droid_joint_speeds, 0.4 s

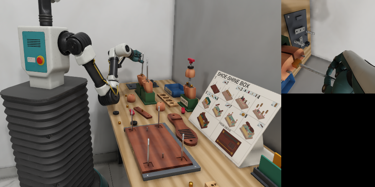R joints 17 18 132 -1 -79 -54, 509 -358 227, 53 -71 -47, 79 61 -3, 0, tips 17 35 106, 19 53 108, 6 45 63, -10 42 56, -22 42 51. Torso joints 274. Base. Camera -941 -883 536, 88 33 -33, 35 -94 -1

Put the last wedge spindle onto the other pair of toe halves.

[-0.15, -0.15, -0.01, -0.19, 0.25, -0.13, 1.00, 0.000, 0.000, 0.000, 0.000, 0.000, 0.000, 0.000, 0.000, 0.000, 0.000, 0.000, 0.000, 0.000, 0.000, 0.000, 0.000, 0.000, 0.000, 0.000]
